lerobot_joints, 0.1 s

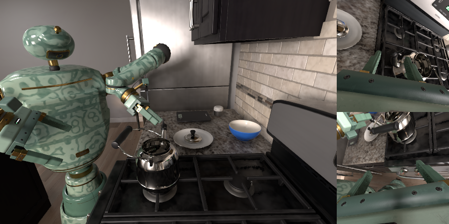R joints 72 49 -43 123 -108 87 -10, 433 -97 1136, 17 73 -66, 82 -47 -31, 110. L joints 132 37 -117 136 -159 112 108, 481 200 1114, 74 29 -60, 56 -76 33, 58. Torso joints 322. Camera 919 -151 1362, -68 64 -36, 70 72 -5
{"right_j1.pos": 71.7, "right_j2.pos": 49.3, "right_j3.pos": -43.0, "right_j4.pos": 123.1, "right_j5.pos": -107.5, "right_j6.pos": 86.8, "right_j7.pos": -9.7, "right_grip.pos": 100, "left_j1.pos": 132.3, "left_j2.pos": 36.9, "left_j3.pos": -117.5, "left_j4.pos": 135.9, "left_j5.pos": -158.8, "left_j6.pos": 112.2, "left_j7.pos": 107.6, "left_grip.pos": 53, "t1.pos": 322.1}

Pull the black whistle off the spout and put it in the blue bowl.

{"right_j1.pos": 71.7, "right_j2.pos": 49.2, "right_j3.pos": -43.0, "right_j4.pos": 123.1, "right_j5.pos": -107.5, "right_j6.pos": 86.8, "right_j7.pos": -9.7, "right_grip.pos": 100, "left_j1.pos": 129.9, "left_j2.pos": 37.5, "left_j3.pos": -119.0, "left_j4.pos": 133.9, "left_j5.pos": -161.3, "left_j6.pos": 110.0, "left_j7.pos": 107.7, "left_grip.pos": 53, "t1.pos": 322.1}
